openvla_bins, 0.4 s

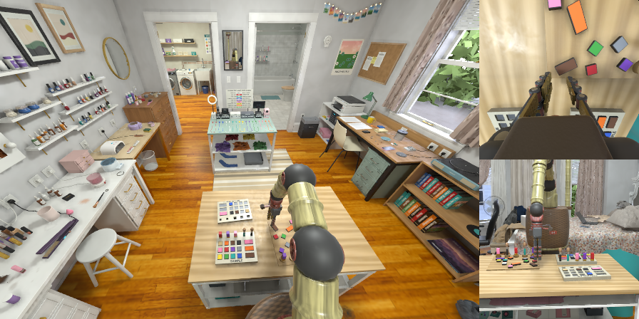R 222 424 1112, 0 79 61, 14 61 -78, 34. Base. Camera 1092, 0 -79 -61

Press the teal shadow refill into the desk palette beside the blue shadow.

196 149 102 128 128 131 66 128 128 128
